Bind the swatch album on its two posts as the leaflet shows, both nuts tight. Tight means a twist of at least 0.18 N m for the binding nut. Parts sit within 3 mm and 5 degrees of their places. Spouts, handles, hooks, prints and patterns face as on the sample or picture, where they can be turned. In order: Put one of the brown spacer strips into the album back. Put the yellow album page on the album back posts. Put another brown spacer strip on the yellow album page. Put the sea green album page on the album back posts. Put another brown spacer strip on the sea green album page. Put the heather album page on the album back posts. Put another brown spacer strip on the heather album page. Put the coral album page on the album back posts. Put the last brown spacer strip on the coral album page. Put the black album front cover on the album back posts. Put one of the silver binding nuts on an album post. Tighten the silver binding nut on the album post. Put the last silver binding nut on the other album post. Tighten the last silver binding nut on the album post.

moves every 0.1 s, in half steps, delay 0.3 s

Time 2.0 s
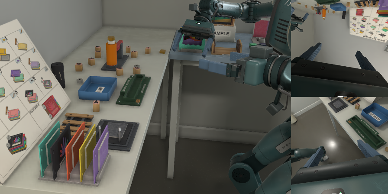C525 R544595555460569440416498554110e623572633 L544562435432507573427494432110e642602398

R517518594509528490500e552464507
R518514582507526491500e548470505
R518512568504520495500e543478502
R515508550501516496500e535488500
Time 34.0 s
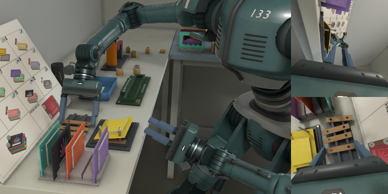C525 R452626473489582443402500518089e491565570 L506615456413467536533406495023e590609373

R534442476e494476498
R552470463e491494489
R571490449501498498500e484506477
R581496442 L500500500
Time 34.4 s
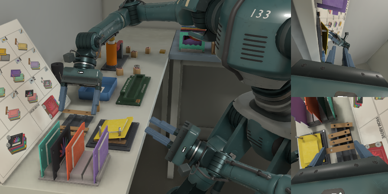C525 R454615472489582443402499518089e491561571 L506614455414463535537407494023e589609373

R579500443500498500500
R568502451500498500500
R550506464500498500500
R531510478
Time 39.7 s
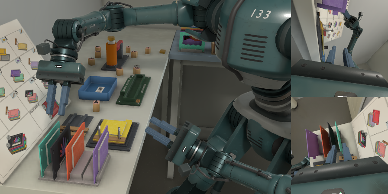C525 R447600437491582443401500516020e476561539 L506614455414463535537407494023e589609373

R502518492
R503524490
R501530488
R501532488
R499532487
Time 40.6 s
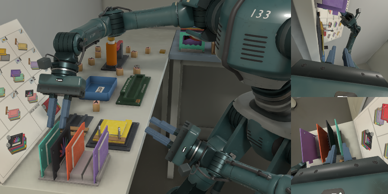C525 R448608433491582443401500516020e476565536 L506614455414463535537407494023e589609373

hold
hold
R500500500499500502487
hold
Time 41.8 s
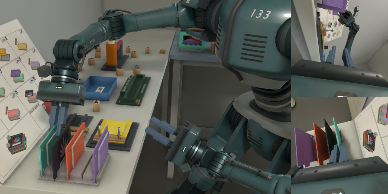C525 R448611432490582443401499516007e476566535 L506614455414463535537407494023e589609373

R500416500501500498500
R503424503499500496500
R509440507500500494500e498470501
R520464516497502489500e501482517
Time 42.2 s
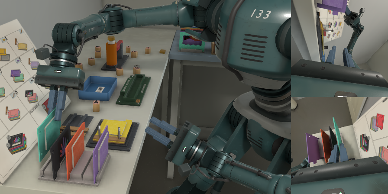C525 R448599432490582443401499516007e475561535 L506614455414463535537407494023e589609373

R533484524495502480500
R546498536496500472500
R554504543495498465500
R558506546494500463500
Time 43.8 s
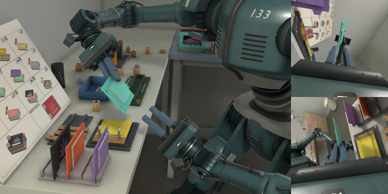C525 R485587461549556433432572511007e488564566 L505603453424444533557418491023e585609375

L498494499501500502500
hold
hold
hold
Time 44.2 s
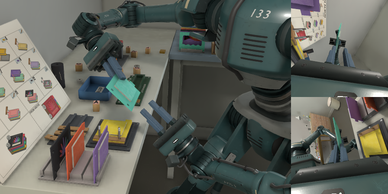C525 R487587463552553433436576510007e490564569 L504599453429438533563423490023e582608375

L494500500501500502491
L487500502503500503500
L476498506505502505500
L471494508507502506500
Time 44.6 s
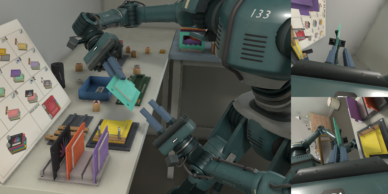C525 R487587463552553433436576510007e490564569 L504599453430437533564424489023e581608375

L471490508505500505500
L474486509503500503500
L481488507
L489492503
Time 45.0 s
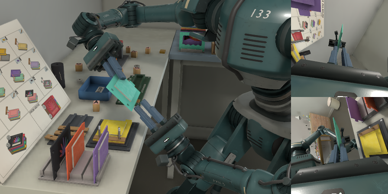C525 R487587463552553433436576510007e490564569 L499598454433433531567427486014e577608378

L496496501
L499498502
hold
L500500500500500500486
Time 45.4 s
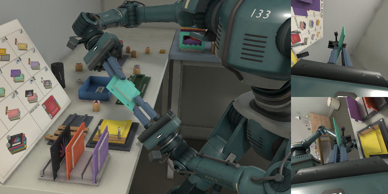C525 R487587463552553433436576510007e490564569 L496596455433432530567428485014e574609381

hold
hold
hold
R500502500500500500517
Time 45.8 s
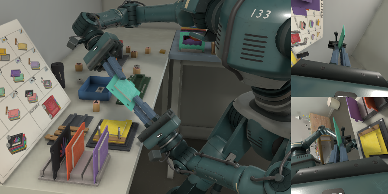C525 R487587463552553433436576510007e490564569 L496596455433432530567428485004e574609381

hold
hold
hold
R496496505 L504502499
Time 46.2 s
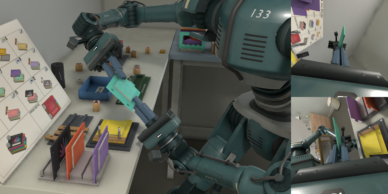C525 R487587463552553433436576510016e490564569 L496596455433432530567428485002e574608381

R492490512 L509508496
R483482522 L514514494
R475478530501500502500 L519520493
R474484524502500507500 L516522494499500496500
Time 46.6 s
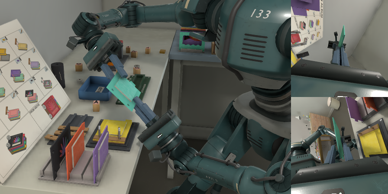C525 R487587464552553433436576510024e490564569 L496596455433432530567428485002e574609380

R485500508502500513500 L506516500498500491500
R491514493503500520500 L496512507496500484500
R495522488505500526500 L490512514494500476500e507496490
R496526484504500530500 L487514517492500469500
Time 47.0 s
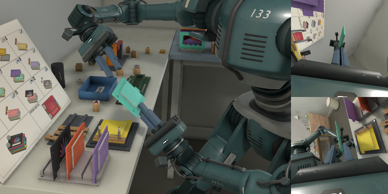C525 R482583469550555433434574511024e491562571 L499600454432433531566426486002e577609380

R497528482504500530500 L486516521493498465500
R495528482506500531500e493492494 L485518523493498465500
R495528482506500531500 L488518521491500464500
R495526482506500531500 L488518520491500464500
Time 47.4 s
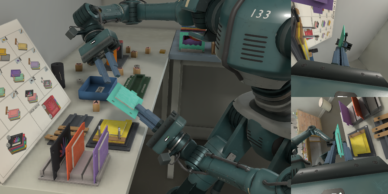C525 R481588466538566435420559513024e491562570 L497603457421449533550414489002e579609378

R497528482506500531500 L488518520493500465500e501502504
R494526484506500531540 L488516521493500465500
R494526484506500531540 L488516520493500467500
R494526484506500531540 L492516514493500473500
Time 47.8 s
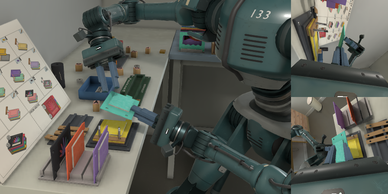C525 R480594462522575438409539515024e489561569 L494607462410474535526404495002e583611378

R495524482504500530540 L495516509495500482500
R494522484505500526540 L498516506497500489500
R495518488504500522540 L498516501
R496512491503500518537 L498514499
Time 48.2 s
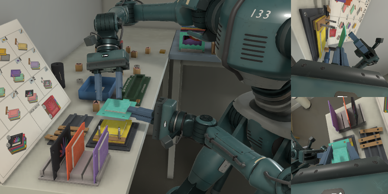C525 R479600458503581441403516517050e487562566 L492610466407496537504400500002e579610379

R497508495 L500508500
R501504498501500504500
hold
hold
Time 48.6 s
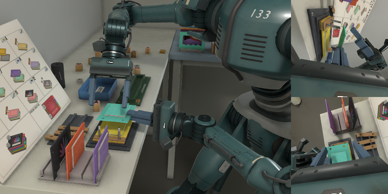C525 R478603456491582443401501517086e485563562 L492613466407500537500400501002e578610379

hold
L497502495500498500500
R498500501 L494504492
R489504503500498500500 L492506485502498501500
R477510508 L490508483
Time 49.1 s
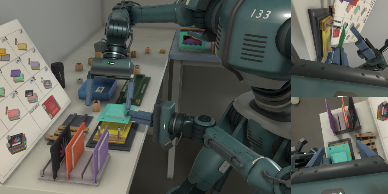C525 R478604456490582444401500517100e485563562 L492613466407500537501400501002e579610379

R458520517500498500500 L492508485501498498500
R438528526500496500500 L494504492
R422536532500494500500 L497504497
R416538532500494500500 L498506499
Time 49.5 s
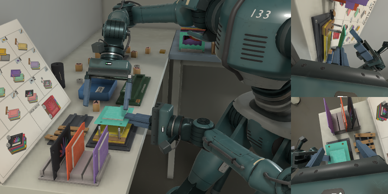C525 R476605456491582443401500516100e485563563 L490615463407499536501400500002e579610379

R425534529 L500510500501500498500
R442526523500498500500 L500516500499500496500
R465514515500498500500 L502522501498500491500
R483508508 L500526500499500489500
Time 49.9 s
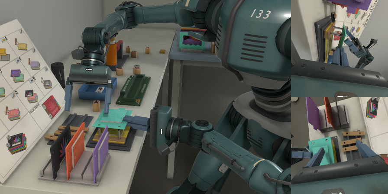C525 R460612463493582443401500512100e487565565 L489616462406500535500400500002e580610378

R493502502 L500522500498500491500
L501518498498500493500
L501510498499500496500
hold
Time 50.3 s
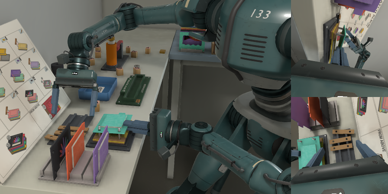C525 R451616466494582443401500511100e487566565 L489620463407505535494400501002e579610379

hold
L500500500500498500510
L500500500500498500507
hold
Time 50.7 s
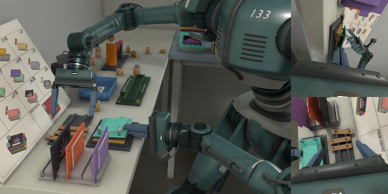C525 R451616466494582443401500511100e487566565 L490623462407509535491400501002e579610378

hold
R500502500
R501506498 L504504501
R501512496500502500500 L511502505
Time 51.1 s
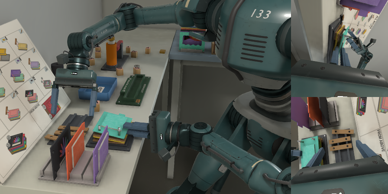C525 R451616466494582443401500511100e487566565 L490622462407508535491400501008e579610379

R500518494499504502500 L522502510
R500526492499504502500 L531502515
R502528492 L532500513
R502528494500502500500 L526498510500502500516
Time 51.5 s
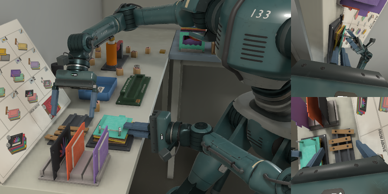C525 R451617466494582443401500512100e487566565 L490622463406508534492400501008e580610379

R501524498 L518494501500502506500
R500522500 L514492494502500513500
R500516500 L516488486505500520500
R500510500500500500487 L519484478504502528500e532502490
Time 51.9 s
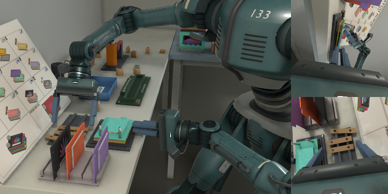C525 R451623464492582443401500514100e487568564 L496622465407509535491400501010e583611379

L520482473503502532500
L522482473503502534500
L524480474505502535500
L521482477505502533500
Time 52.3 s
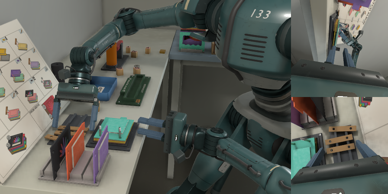C525 R451626464491582443401500514099e487570563 L500619462407494535506400499024e589613378

L516486482504502524500
R500498500 L512490489502500515500
R500482500 L505494495
R500464500 L502498501501500502500
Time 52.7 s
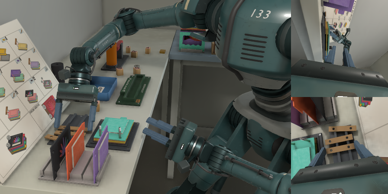C525 R451626464491582443401500514089e487570563 L505615456411470535530405495024e592611375

R507440498e496472505
R519428493 L500500500
R539444486500502500500
R560470478
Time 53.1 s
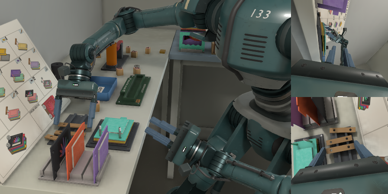C525 R451622464491582443401499514089e487568564 L506614455414464535537407494024e592611374

R580490469
R591498464
R584502468500502500500
R568504474
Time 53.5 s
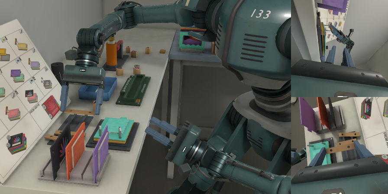C525 R459611461491582443401499515089e487564565 L506614455414463535537407494024e592611374

R544508483
R526512491
R509512496
R502510499
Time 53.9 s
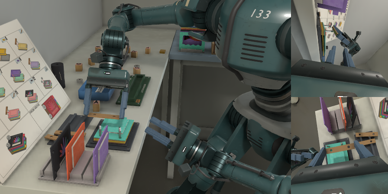C525 R477611454490582443401499516089e485566561 L506614455414463535537407494024e592611374

R500506500
hold
hold
R499502496
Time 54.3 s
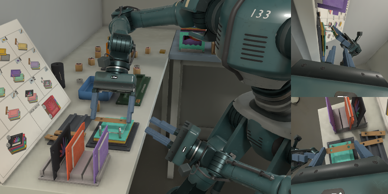C525 R480613453490582443401499516089e485568560 L506614455414463535537407494024e592611374

R498504491
R498504485
R497504482
R498504485
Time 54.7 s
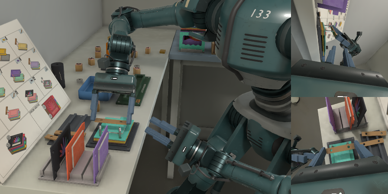C525 R480614453490582443401499516089e485568560 L506614455414463535537407494024e592611374

R498504491
R499504498
R500506500
R500512500
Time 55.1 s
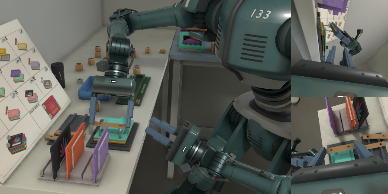C525 R479615449490582443401499516089e483569556 L506614455414463535537407494024e592611374

R500518500
R500526500
R502530501
R502526501
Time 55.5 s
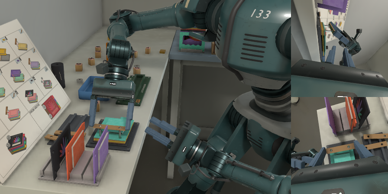C525 R479617449490582443401500516089e483570556 L506614455414463535537407494024e592611374

R500518500
R499510502
hold
hold
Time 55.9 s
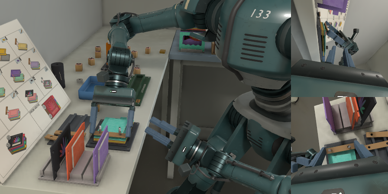C525 R479622449490582443401499516089e484572556 L506614455414463535537407494024e592611374

R499504502502500501510
hold
hold
hold
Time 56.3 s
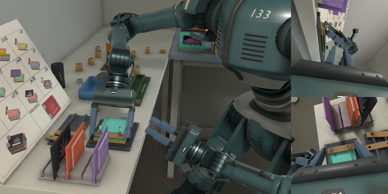C525 R479623449490581443401500516089e484573556 L506614455414463535537407494024e592611374

R500494500
R500480500
R498458499e494478500
R499428498e490464499
R500412494
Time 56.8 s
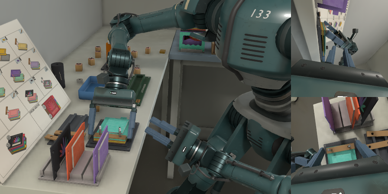C525 R479623449490582443401499516099e484573556 L506614455414463535537407494024e592611374

R499418487
R499438468501500498460
R498464441501500498460
R496486426502502501460
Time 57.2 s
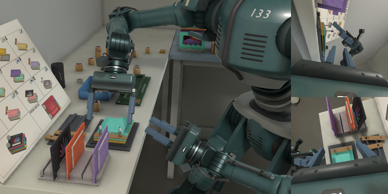C525 R479609449490582443401499516099e482567555 L506614455414463535537407494024e592611374

R497498430502502501460
R498500449500500500460
R499500475500500500460
R500500494500500500463
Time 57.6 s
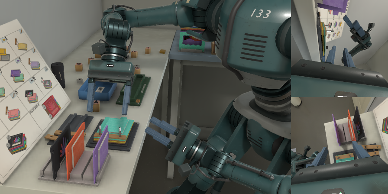C525 R479600438490582444401500517074e477565543 L506614455414463535537407494024e592611375

hold
hold
hold
hold
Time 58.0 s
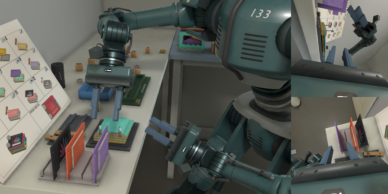C525 R479600431491583445401500517038e476565536 L506614455414463535537407494024e592611375

R501504498
R501510496498500501500
R502518494
R502522492
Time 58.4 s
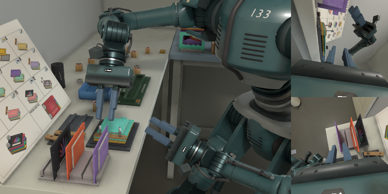C525 R479600431491583444401500517019e476565536 L506614455414463535537407494024e592611375

R503528490
R501532490498500499500e502510494
R499532487
R498530487
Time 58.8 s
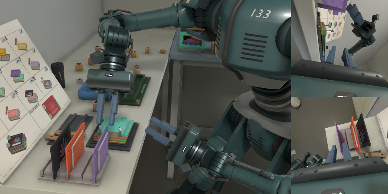C525 R479603430490582444401500517019e476567536 L506614455414463535537407494024e592611375

R498524491
R499514496
R501506498
hold
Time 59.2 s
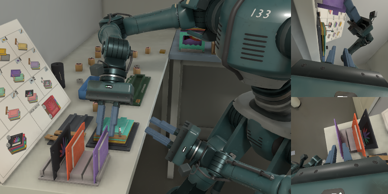C525 R479610427490582443401500517019e477570534 L506614455414463535537407494024e592611375

R500500500
R500500500500500500488
hold
hold
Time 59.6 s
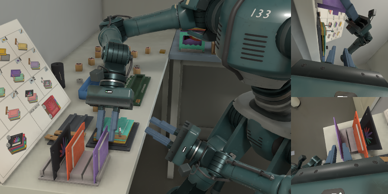C525 R479612427490582443401500517019e477571533 L506614455414463535537407494024e592611375

hold
R500500500500500500497
hold
R500498500
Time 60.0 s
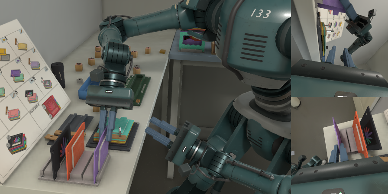C525 R479612427490582443401500517007e477571533 L506614455414463535537407494024e592611375

R500490500
R500476500
R498456499
R498438499
